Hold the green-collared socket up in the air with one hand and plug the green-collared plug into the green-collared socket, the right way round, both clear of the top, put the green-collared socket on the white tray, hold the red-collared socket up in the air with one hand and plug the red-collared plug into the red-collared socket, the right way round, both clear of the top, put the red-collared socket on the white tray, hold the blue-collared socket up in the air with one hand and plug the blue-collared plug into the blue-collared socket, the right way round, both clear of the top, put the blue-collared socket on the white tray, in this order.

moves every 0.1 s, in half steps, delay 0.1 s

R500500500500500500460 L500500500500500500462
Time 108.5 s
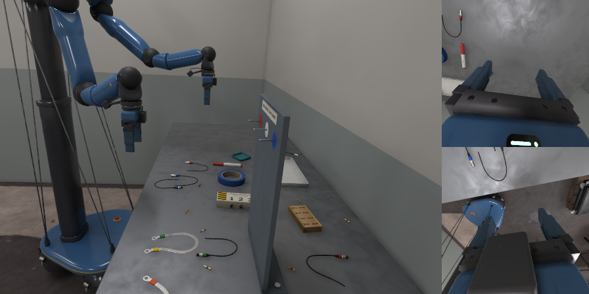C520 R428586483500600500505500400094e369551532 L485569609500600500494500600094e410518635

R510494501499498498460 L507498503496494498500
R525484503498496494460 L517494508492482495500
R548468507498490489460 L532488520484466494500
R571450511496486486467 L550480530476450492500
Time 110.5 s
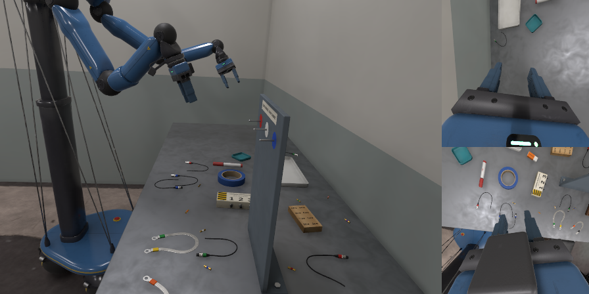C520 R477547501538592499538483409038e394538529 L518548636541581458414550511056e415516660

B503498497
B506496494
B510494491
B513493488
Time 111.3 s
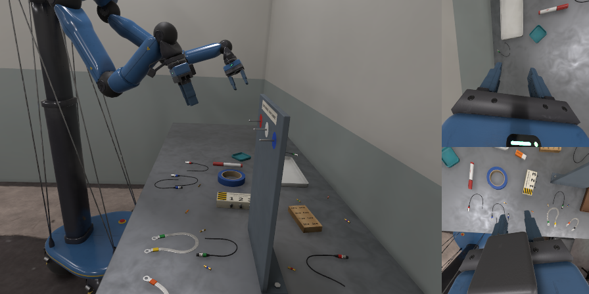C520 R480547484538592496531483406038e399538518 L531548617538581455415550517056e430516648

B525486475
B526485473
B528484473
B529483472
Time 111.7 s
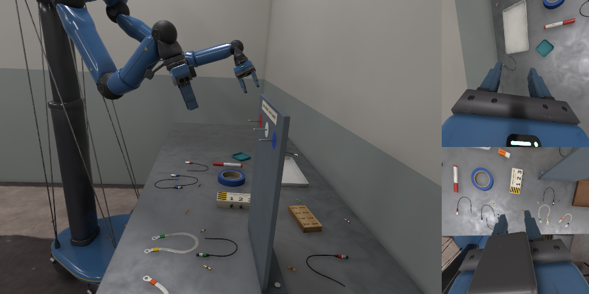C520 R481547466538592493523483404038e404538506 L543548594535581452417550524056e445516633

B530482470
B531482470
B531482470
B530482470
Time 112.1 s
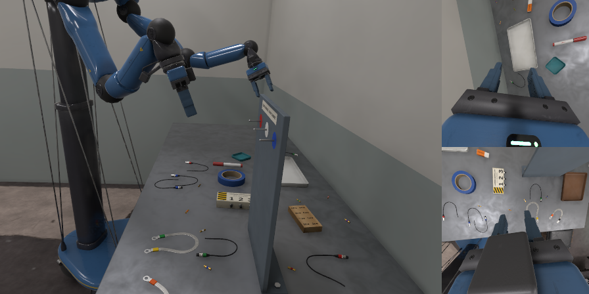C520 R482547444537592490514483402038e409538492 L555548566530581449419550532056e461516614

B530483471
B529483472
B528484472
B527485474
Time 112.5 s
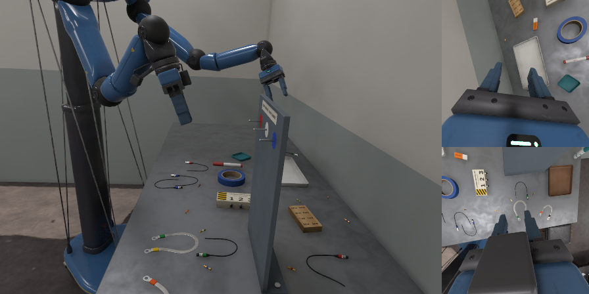C520 R480547424536592487506483402038e412538477 L564549538525581447422550539056e475516594

L498498501 B525486476
B523486478
B520488480
B518490482
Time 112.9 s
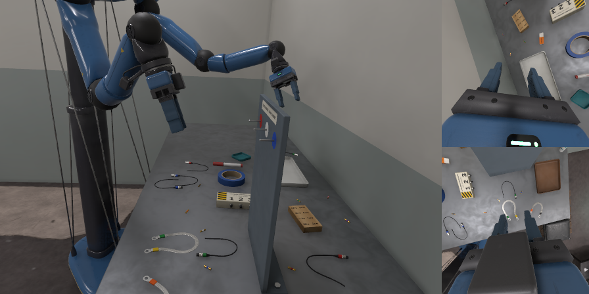C520 R478548407535592484499484401038e413538466 L570549516521581445425550544056e484516578

B515492484
B513493488
B510494491
B506496494
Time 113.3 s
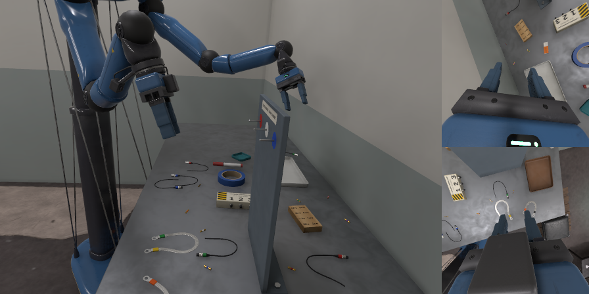C520 R476548398534592483495484402038e414538460 L572548503519581444427550547056e489516569

B503499497
hold
hold
hold
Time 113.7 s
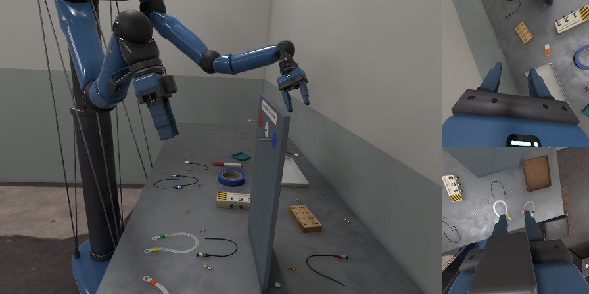C520 R476547398534592482494483402038e414538459 L572548502519581444427550547056e490516568

hold
hold
hold
R500502500 L500502500
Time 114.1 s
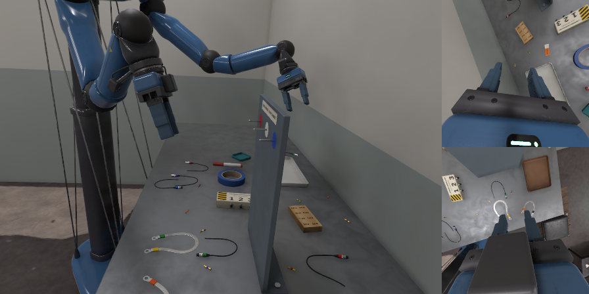C520 R476547398534592482494483402038e414538459 L572548502519581444427550547056e490516568

R498508501e500510500 L498508501e500510500
R498518501e500520500 L499518503e500520500
R498528501e502530499 L498528501e500530500
R500536500e500536500 L500536500e500536500
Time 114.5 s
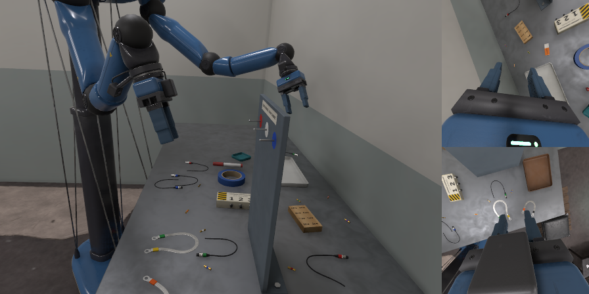C520 R475552398534592482494483402038e414543459 L572552502519581444427550547056e490520568

R502544499e498540501 L502544499e500540500
R502548499e498542504 L502548499e500542500
R500546500e498542504 L500546500e498542501
R498540501e498540501 L498542501e500540500
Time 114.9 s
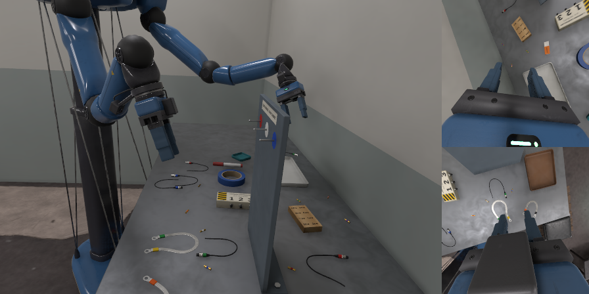C520 R476562397534592482494483402038e413552459 L572563502519581444427550547056e489529568

R498538501e500540500 L498538501e500540500
R498538501e500542500 L498538501e500540500
R498538501e500540500 L500536500e500540500
R500538500e500540500 L500538500e500540500
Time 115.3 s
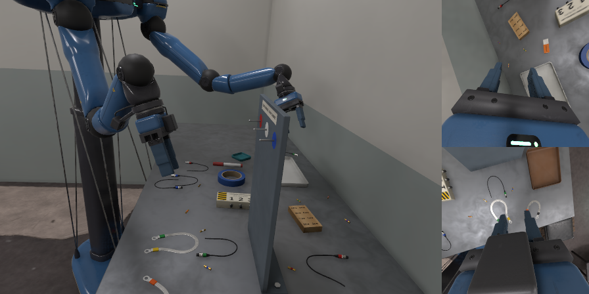C520 R476571398534592482494483402038e413561460 L572572502519581444427550547056e489538568

R500538500e500540500 L500538500e500540500
R500540500e500540500 L498540501e500540500
R498538501e500538500 L498538501e500540500
R498540501e500540500 L500540500e500540500
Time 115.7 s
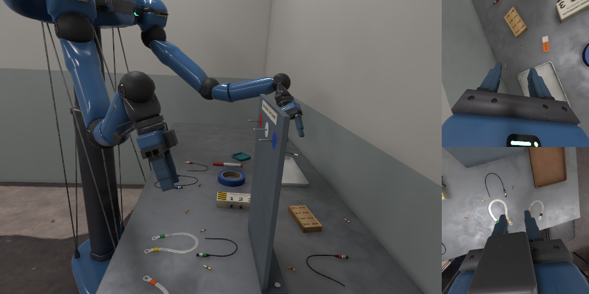C520 R476580398534592482494483402038e413570460 L572581502519581444427550547056e489547568

R500538500e502540499 L500538500e500540500
R500538500e502540499 L500538500e500540500
R500538500e500540500 L500538500e500540500
R498540501e500540500 L500540500e500540500
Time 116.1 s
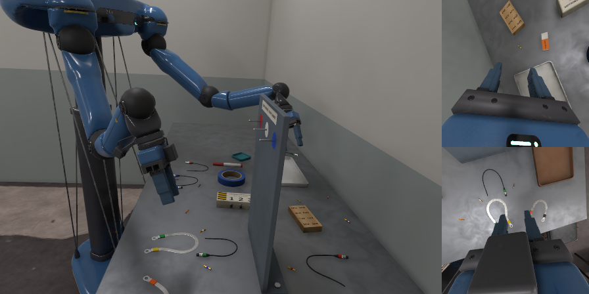C520 R476589398534592482494483402038e413579459 L572590502519581444427550547056e489556568

R498540501e500540500 L498540501e500540500
R500538500e500540500 L498538501e500540500
R500538500e502540499 L500536500e500540500
R500540500e500542500 L500540500e500540500
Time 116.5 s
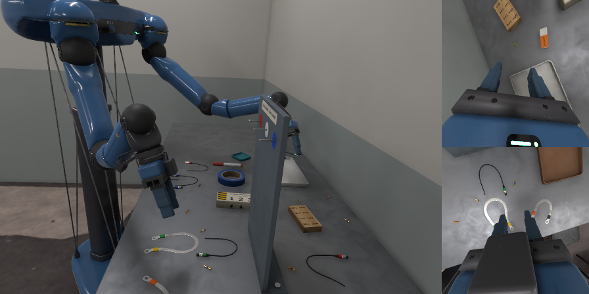C520 R476597398534592482494483402038e413585459 L572598502519581444427550547056e489563568

R500540500e500540500 L500540500e500540500
R500536500e502538499 L500536500e500540500
R498530501e502538496 L500530500e502538499
R498520501e502530496 L498522501e502530499
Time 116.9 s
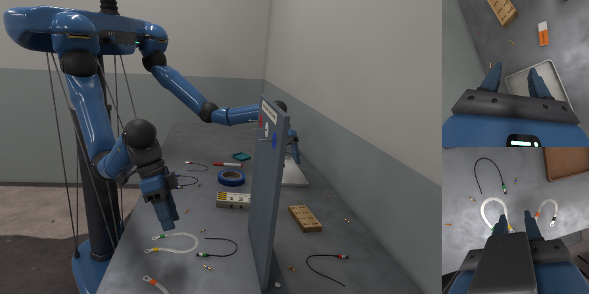C520 R476606398534592483494483402038e413597459 L572607502519581444427550547056e490574568

R500510500e502514499 L498510501e500516500
hold
hold
hold
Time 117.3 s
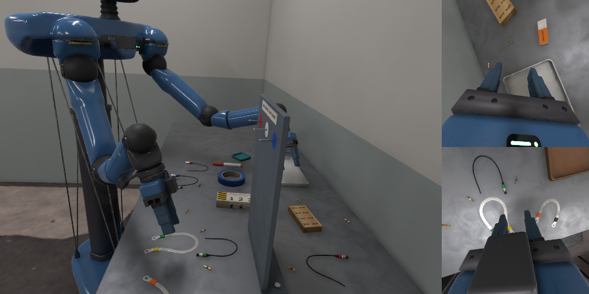C520 R476607398534592482494483402038e414598459 L572608502519581444427550547056e490576568

hold
R508500497501500502500 L511502517497492502500
R516500495503500505500 L524502537492482505500
R526498493504500507500 L542504566483470511500
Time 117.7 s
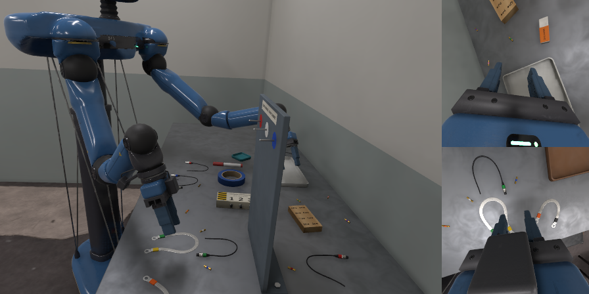C520 R477607397533593484495485401038e415597458 L575608506521580443423550541056e490577570

R535500492507498510500 L553506590479460516500
R540502491506498513500 L555506603478456517500
R539506494506500513500 L553504608475454516500
R534510497507500510500 L548504612474456515500
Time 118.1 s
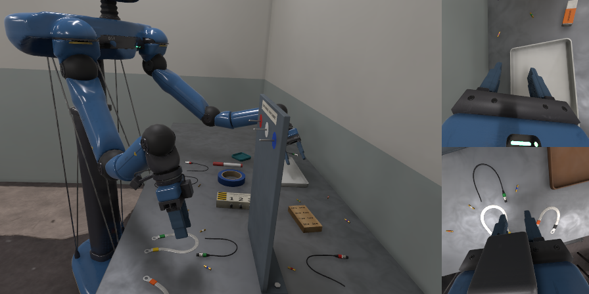C520 R486608395524596489497489401038e423589453 L587610528531572439410543505056e492580582

R531512497507498510500 L544504612474456515500
R529516500506498513500 L539504613473456513500
R529518505506498513500 L536506615471456514500
R526522507505498511500 L533508617471458514500
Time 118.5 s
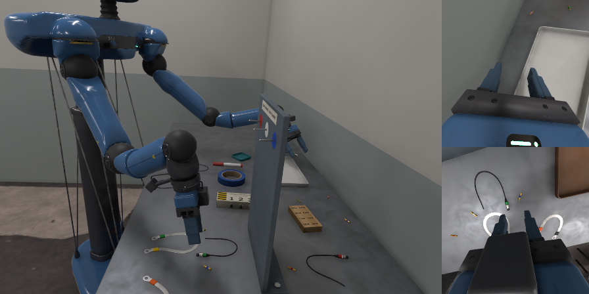C520 R492612395515599494499494400038e430582451 L596611553545563437411529466056e490584595

R524524508505498511500 L527510619473458513500
R520528509504498514500 L519512618472458511500
R515528512504498514500 L516514613470460510500
R513528513504498509500 L510522601475466509500
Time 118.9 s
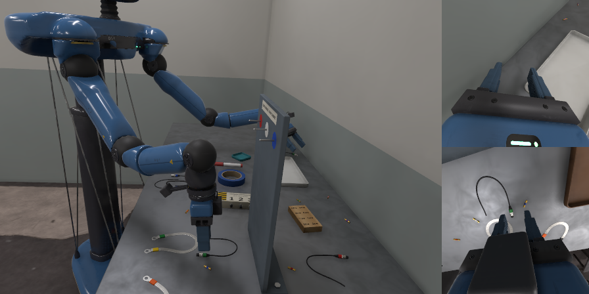C520 R497617397506600498501498400038e435578450 L601613576557555440422513438056e488586603

R509524511503498508500 L505526582480474506500
R504516507502498506500 L502526551488484503500
R503510505 L501522523494492502500
R501506502501500502500 L500510507
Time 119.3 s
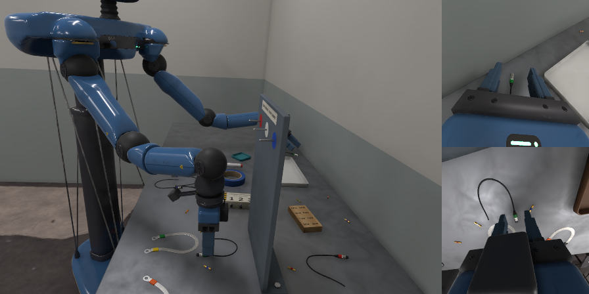C520 R499622399501600500502500400038e438574451 L602619591565550443434500425056e485589611

hold
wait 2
L500500500
hold
hold
